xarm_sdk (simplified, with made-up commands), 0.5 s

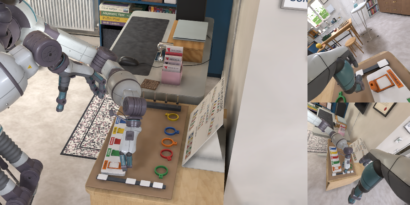R 477 -341 524, 0 0 -100, 72 70 0, 119, tips 21 -14 152, 30 130 154, 6 130 155. L 609 -154 79, 0 -2 -100, 1 100 -2, 18, tips 24 -31 133, 25 -85 135, 9 -54 92. Camera 740 -1412 1230, -2 84 -55, 100 4 3
right.set_servo_cartesian([476.6, -341.4, 523.6, -179.9, -0.1, 134.3])
right.set_gripper_position(850)
right.move_thumb(21.3, -13.6, 151.9)
right.move_index(29.9, 129.6, 153.6)
right.move_middle(5.8, 130.3, 154.5)
left.set_servo_cartesian([608.9, -154.5, 79.3, -178.7, 0.2, 179.6])
left.set_gripper_position(127)
left.move_thumb(24.3, -31.4, 133.3)
left.move_index(25.4, -84.9, 135.1)
left.move_middle(8.5, -54.3, 92.5)

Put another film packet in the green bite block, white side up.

right.set_servo_cartesian([476.4, -341.4, 523.7, -180.0, -0.1, 134.3])
right.move_thumb(21.2, -13.5, 151.9)
right.move_index(30.0, 129.5, 153.6)
right.move_middle(5.7, 130.2, 154.5)
left.set_servo_cartesian([648.3, -188.0, 57.8, -178.9, 0.5, 177.7])
left.move_thumb(24.4, -31.3, 133.3)
left.move_index(25.1, -84.6, 135.0)
left.move_middle(8.6, -54.3, 92.0)
